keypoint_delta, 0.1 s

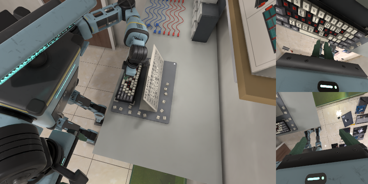R -188 435 16, 0 100 0, -24 0 -97, 110. L -83 690 476, -37 93 1, -3 0 -100, 14. Base. Camera 770, -1 88 47, 100 1 0

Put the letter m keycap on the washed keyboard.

R500500500 L496506485498500518505500506
